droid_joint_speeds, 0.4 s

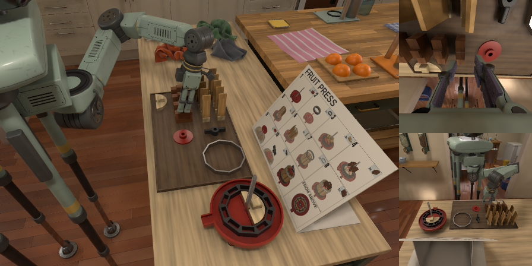R joints -61 107 74 120 56 104 -51, 560 -4 105, -24 5 -97, -22 -98 0, 38. Torso joints 618. Base. Camera 301 -699 702, 30 64 -71, 91 -42 0

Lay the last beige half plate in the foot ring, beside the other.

[-0.75, 0.05, 0.07, 0.12, 0.14, 0.00, 0.76, 0.68, -0.001, 0.000, 0.000, 0.000]
